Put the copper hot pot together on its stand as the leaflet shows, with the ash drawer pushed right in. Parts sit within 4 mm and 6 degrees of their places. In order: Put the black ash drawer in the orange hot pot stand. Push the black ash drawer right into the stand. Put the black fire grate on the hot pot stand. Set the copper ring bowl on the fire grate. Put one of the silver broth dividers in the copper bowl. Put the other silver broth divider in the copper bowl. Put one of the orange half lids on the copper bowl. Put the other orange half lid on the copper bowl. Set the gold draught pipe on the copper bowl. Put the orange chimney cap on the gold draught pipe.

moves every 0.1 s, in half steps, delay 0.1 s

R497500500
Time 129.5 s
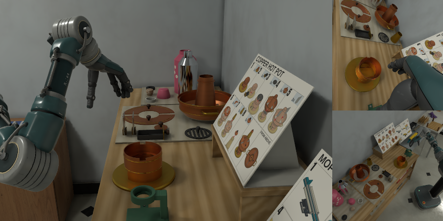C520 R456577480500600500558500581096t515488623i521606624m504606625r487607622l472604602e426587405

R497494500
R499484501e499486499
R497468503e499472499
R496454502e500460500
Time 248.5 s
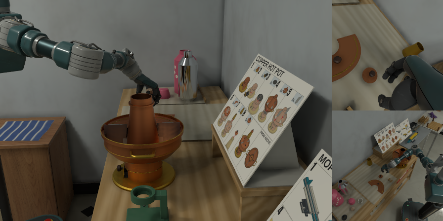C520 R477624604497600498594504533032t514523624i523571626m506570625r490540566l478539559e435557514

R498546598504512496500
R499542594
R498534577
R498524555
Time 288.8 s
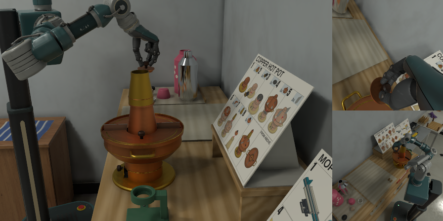C520 R480565547500600501583499556013t515531624i524557625m506561626r490543555l478541551e394552501

R493444410e510502501
R493456404e510502501
R494474405e503498500
R494490414e500498500
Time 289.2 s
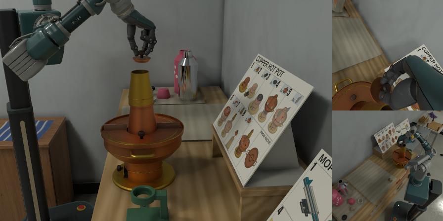C520 R478553528501600501583499556013t515531624i524557625m506561626r490543555l478541551e395553501

R496508442
R497520470
R498518490
hold
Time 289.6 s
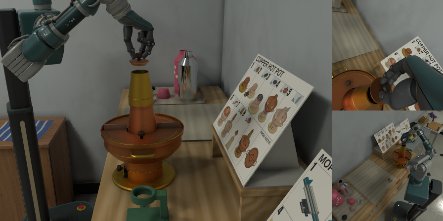C520 R478553514500600501583500555013t515531624i524557625m506561626r490543555l478541551e394553501

hold
R500498503
hold
hold
R500498503
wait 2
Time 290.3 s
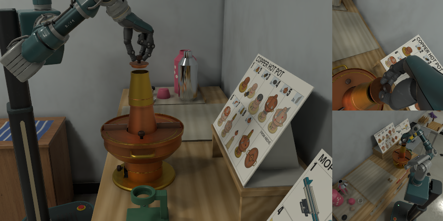C520 R478554514500600500583500555013t515531624i524557625m506561626r490543555l478541551e393553501

hold
R499502504
R499506504
R499510504
R500510503
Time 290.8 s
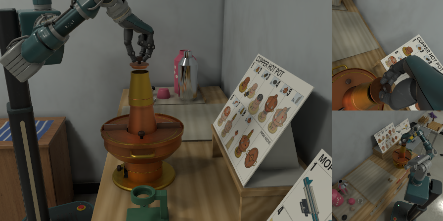C520 R478555514500600500583500555013t515531624i524557625m506561626r490543555l478541551e393553501

R500510503501500501500
R497510503
R497510503
R497510503
